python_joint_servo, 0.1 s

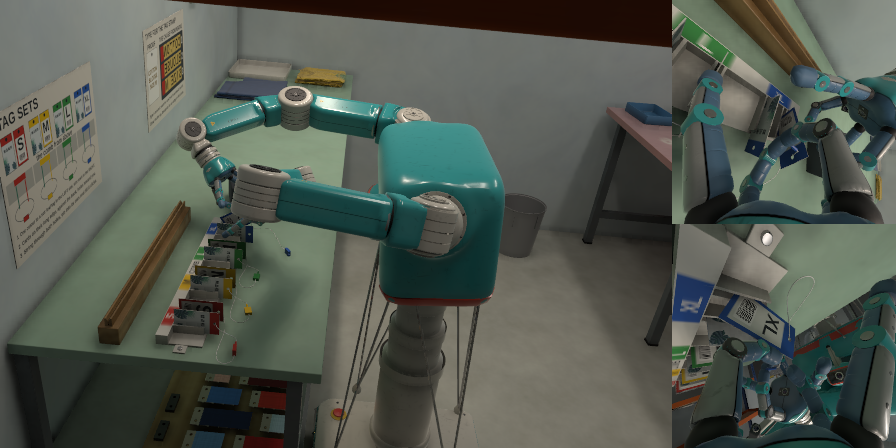R joints 96 32 -92 51 -31 102 46, 476 -95 94, -67 35 -66, -70 0 71, 12, tips 0 -13 112, 97 0 108, 0 13 111, -96 0 108. L joints 102 32 -92 120 -145 69 118, 467 -44 90, 70 -39 -61, 66 0 75, 0, tips 0 4 111, 82 0 119, 0 -4 111, -81 0 119. Torso joints 309. Base. Camera 227 1302 788, 0 -89 -46, -100 -5 8
right.servo_j([1.681, 0.558, -1.603, 0.892, -0.539, 1.773, 0.795])
right.gripper.move(0.012)
right.move_thumb(0.000, -0.013, 0.112)
right.move_index(0.097, 0.000, 0.108)
right.move_middle(0.000, 0.013, 0.111)
right.move_ring(-0.096, 0.000, 0.108)
left.servo_j([1.788, 0.564, -1.600, 2.093, -2.536, 1.202, 2.056])
left.gripper.move(0.000)
left.move_thumb(0.000, 0.004, 0.111)
left.move_index(0.082, 0.000, 0.119)
left.move_middle(0.000, -0.004, 0.111)
left.move_ring(-0.081, 0.000, 0.119)
torso.move(0.309)
base.move(0.000, 0.000, 0.000)

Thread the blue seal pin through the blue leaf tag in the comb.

right.servo_j([1.726, 0.456, -1.582, 0.767, -0.518, 1.822, 0.829])
right.gripper.move(0.013)
right.move_index(0.096, 0.000, 0.108)
left.servo_j([1.785, 0.604, -1.595, 2.123, -2.532, 1.196, 2.045])
left.move_thumb(0.000, 0.001, 0.108)
left.move_middle(0.000, 0.000, 0.107)
